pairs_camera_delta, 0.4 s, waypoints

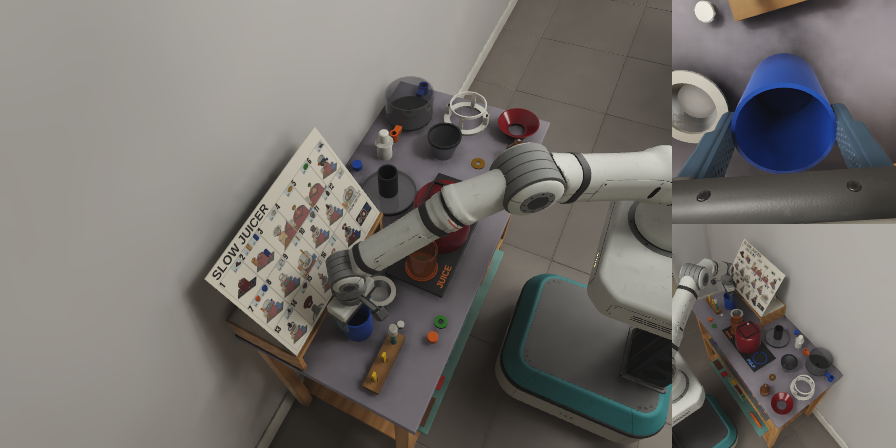R 45 211 1154, 12 53 84, -62 70 -35, 72. Camera 1177, -12 -53 -84

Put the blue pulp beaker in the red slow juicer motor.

position x=+1 y=-27 z=-29 rotation rx=-0.1 ry=-0.5 rz=-0.9 grip=-5
